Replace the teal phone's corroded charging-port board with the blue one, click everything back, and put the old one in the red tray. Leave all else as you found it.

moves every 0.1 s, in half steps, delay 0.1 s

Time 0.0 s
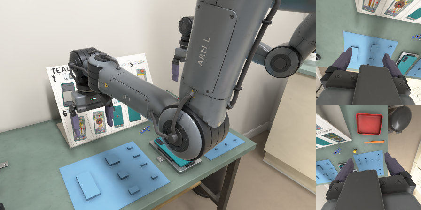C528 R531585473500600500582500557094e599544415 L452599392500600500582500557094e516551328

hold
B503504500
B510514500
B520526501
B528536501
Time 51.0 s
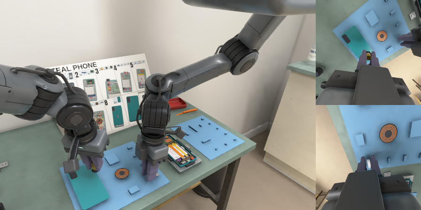C528 R497624372493600495443500582017e566543421 L460608360505597525598500482014e428506279

R533482580495500506500
R536494587494500509500
R537500592491500511500
R537500592491500511500
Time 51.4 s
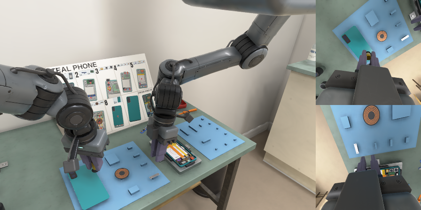C528 R503620387488599492443500582017e577541432 L460608361505597525598500482014e428506279

R534502589493500510500
R528504573494500509500
R520508552497500507500
R513508528498500504500
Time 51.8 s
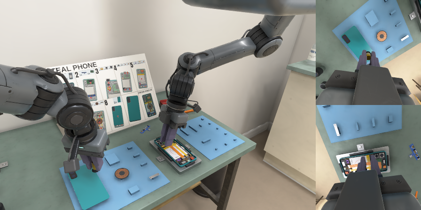C528 R511621407480597486443500582017e595534445 L460608361505597525598500482014e428506279

R504504509
hold
hold
hold
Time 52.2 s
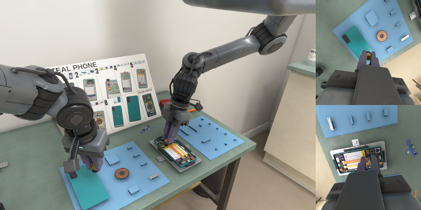C528 R512622409478596485443500582017e596533446 L460608361505597525598500482014e428506279

hold
R500506500
R502510499e494498502
R500514497
R499516498
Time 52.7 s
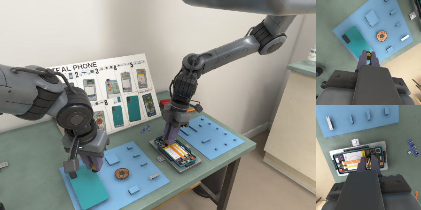C528 R512624409479597485443500582017e596533446 L460608361505597525598500482014e428506279

R500512500
R500506500
hold
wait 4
R500504500500500500496
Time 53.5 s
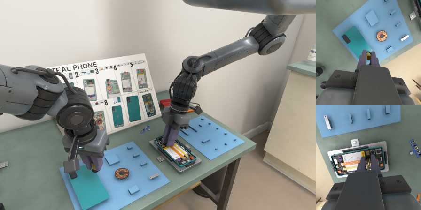C528 R512625409479597485443500582017e595534445 L460608361505597525598500482014e428506279

hold
hold
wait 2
R500506503500500500496
hold
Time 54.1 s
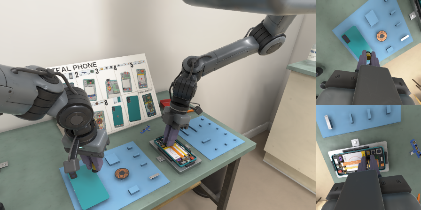C528 R512625409479597485443501582014e595534445 L460608361505597525598500482014e428506279

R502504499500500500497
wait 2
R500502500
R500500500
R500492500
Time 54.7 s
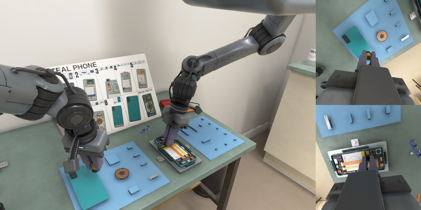C528 R512625409479596484442501582010e595534445 L460608361505597525598500482014e428506279

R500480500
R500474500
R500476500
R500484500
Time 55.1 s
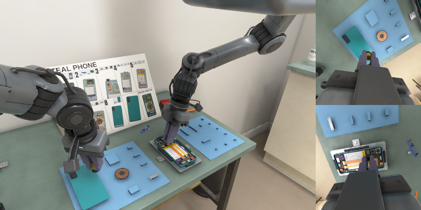C528 R512621409479596484443501582010e596533446 L460608361505597525598500482014e428506279

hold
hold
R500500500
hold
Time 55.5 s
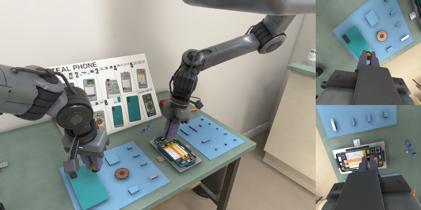C528 R512619409479596484443501582010e596532447 L460608361505597525598500482014e428506279

hold
R492500496
R481500491
R471500487
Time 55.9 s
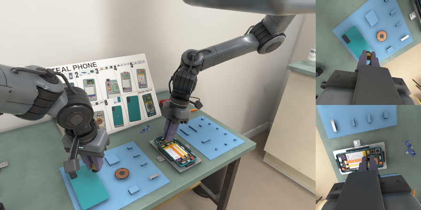C528 R511619408479596484443501582010e594533446 L460608361505597525598500482014e428506279

R460500482
R456500480
R455500478
R456500477
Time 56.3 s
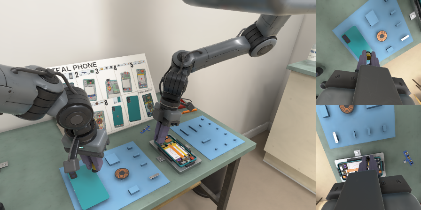C528 R503619404479597484442501582010e588535444 L460608361505597525598500482014e428506279

R456500477
R455498478
R456500480
R458502479
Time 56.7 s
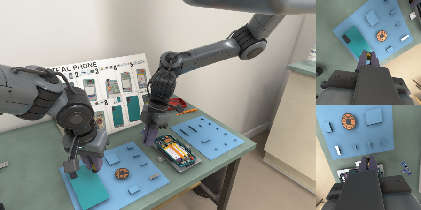C528 R491619399479596484443501582010e575537439 L460608361505597525598500482014e428506279

R460506479
R465516483
R471528487
R479532491
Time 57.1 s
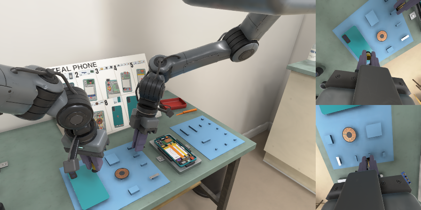C528 R484623395479597484442501582010e567538434 L460608361505597525598500482014e428506279

R488530494
R496520498
R500510500
hold
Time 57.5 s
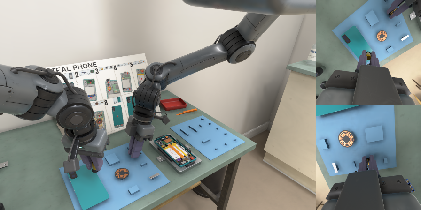C528 R482628394479597484442501582010e565538432 L460608361505597525598500482014e428506279

hold
R500502500502500499507
hold
R500502500500500500500
hold
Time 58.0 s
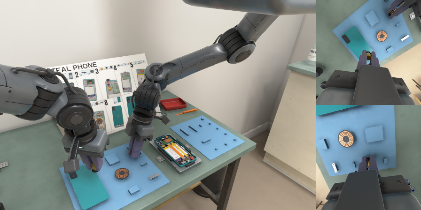C528 R482628394479597485442500582010e565538432 L460608361505597525598500482014e428506279

hold
hold
R503494500
R506486501e503496510
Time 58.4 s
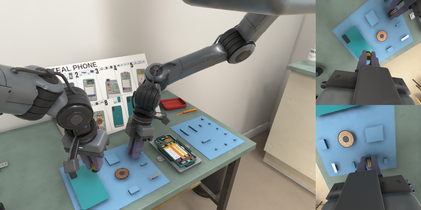C528 R482628394479597485442501582017e565538432 L460608361505597525598500482014e428506279

R516476498
R530466493498500501500
R553470489498500504500
R574482486496500505500
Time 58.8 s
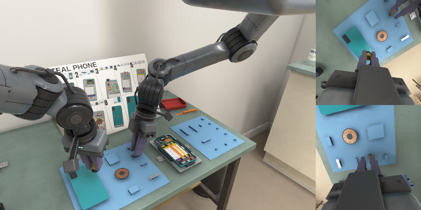C528 R487622393478596484442500582017e573538436 L460608361505597525598500482014e428506279

R586492482495500506500
R588498481493500507500
R586502482493500507500
R583502485496500508500
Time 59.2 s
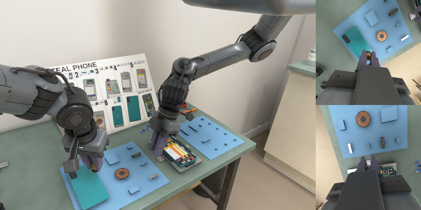C528 R505620390473594481443501582017e593537440 L460608361505597525598500482014e428506279

R568504485496500505500
R546508489497500502500
R524506495498500504500
hold
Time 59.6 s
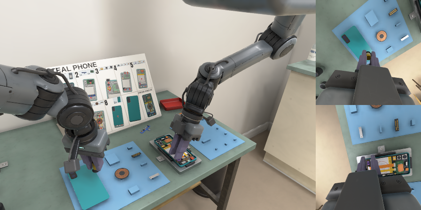C528 R518621387470593479443501582017e603536441 L460608361505597525598500482014e428506279

R503502500500500500500
hold
hold
hold
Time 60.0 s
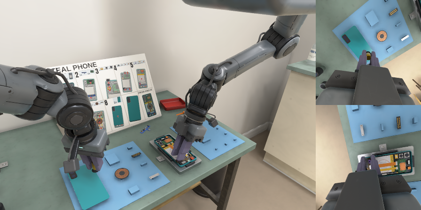C528 R519621387469593478443500582017e605535441 L460608361505597525598500482014e428506279

R500506500500500500495
R500510500
R499516498
R499518498
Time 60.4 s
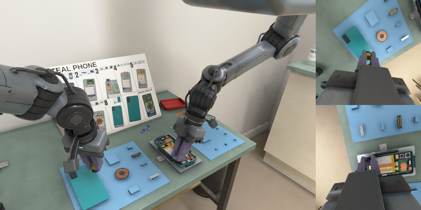C528 R519623387470593478443500582012e605535441 L460608361505597525598500482014e428506279

R500514500
R500508500
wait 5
R500508500500500500496
hold
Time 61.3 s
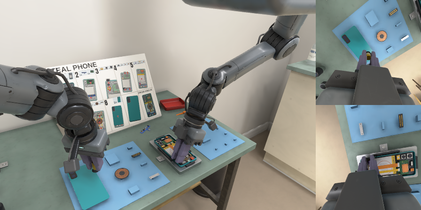C528 R519625387469593478443500582012e605536440 L460608361505597525598500482014e428506279

hold
hold
R500508500500500500497
Re494498505
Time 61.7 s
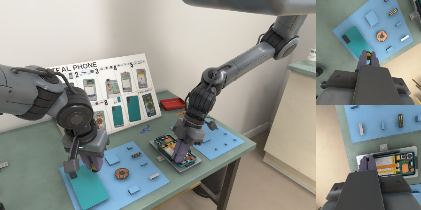C528 R519625387469593478443500582006e604536440 L460608361505597525598500482014e428506279

hold
R500508500502500499504
R500506500
R500502500
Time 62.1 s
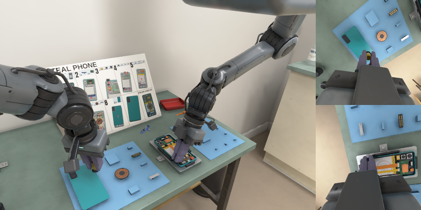C528 R519625387470593478443500582006e604535441 L460608361505597525598500482014e428506279

R500494500
R500480500
R500472500
R501476502
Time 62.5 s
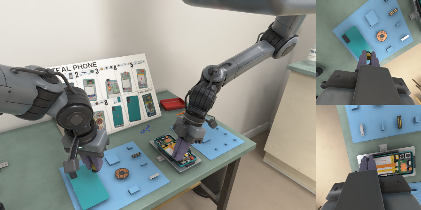C528 R519621387469593479443500582006e604535442 L460608361505597525598500482014e428506279

R501484502
hold
hold
hold
